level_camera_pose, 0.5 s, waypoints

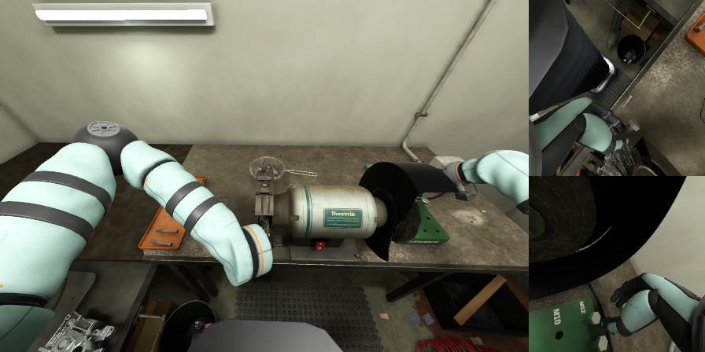R 470 426 386, 4 100 6, -49 -3 87, 27, tips 13 20 105, 18 59 105, 3 60 106. L -29 443 228, 10 48 87, 3 -88 47, 5, tips 12 -31 104, 18 -47 105, 3 -49 105. Base. Head 2 40. Camera 552, 0 68 73, 100 0 0
R617606346504600506451497587027t500500500i500500500m500500500 L493611307510548587503412547005t500500500i500500500m500500500 B500500500 E500500

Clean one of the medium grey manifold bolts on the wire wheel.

R617576349503600504452497588028m500501500 L493611307510548587503412547000t503486495i499509496m500505498
